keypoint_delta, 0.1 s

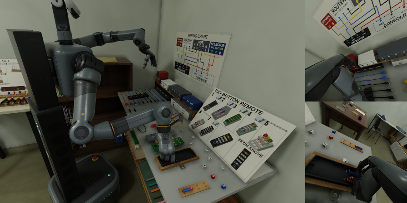R 107 537 499, 7 98 18, 9 17 -98, 0, tips 17 34 107, 25 55 109, 6 44 65, -13 42 58. L -8 251 1148, 0 100 0, -68 0 -73, 96, tips 17 13 122, 29 -106 123, 6 -107 125, -18 -107 121. Camera 555, 3 44 90, 100 -6 0

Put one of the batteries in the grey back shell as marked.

R500500500t500499500i500502500m500500501r500499500 L500500500
